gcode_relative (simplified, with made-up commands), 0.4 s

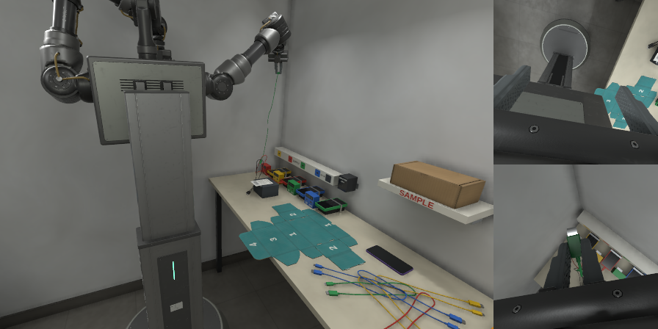R 422 -769 701, 41 -35 -85, -64 -76 0, 15. L 260 -58 639, 0 0 -100, 0 -100 0, 110. Base. Camera -950 96 653, 85 -42 -32, -43 -90 3

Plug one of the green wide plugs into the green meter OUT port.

T1 G91 G1 X0.0 Y0.0 Z0.0 A0.0 B0.0 C0.0 S0.2
